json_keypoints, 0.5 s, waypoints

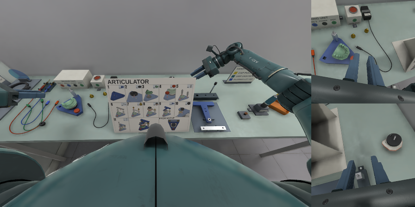R 598 -218 163, 5 71 -71, 100 -6 0, 34. L 392 474 232, 64 -29 -71, -42 -91 0, 17. Base. Head 0 52. Camera 104 0 541, 62 0 -79, 0 -100 0
{"right": {"points": [592.8, -303.0, 247.8, 571.8, -216.5, 163.0, 625.2, -219.9, 163.3]}, "left": {"points": [316.0, 509.4, 318.1, 384.5, 457.5, 232.3, 400.0, 491.2, 232.4]}, "base": [0.0, 0.0, 0.000], "head": [0.001, 0.908]}

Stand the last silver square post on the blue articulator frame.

{"right": {"points": [575.0, -339.7, 221.6, 546.4, -255.1, 137.0, 599.9, -254.1, 136.8]}, "left": {"points": [316.0, 509.4, 318.1, 384.5, 457.5, 232.2, 400.1, 491.3, 232.3]}}
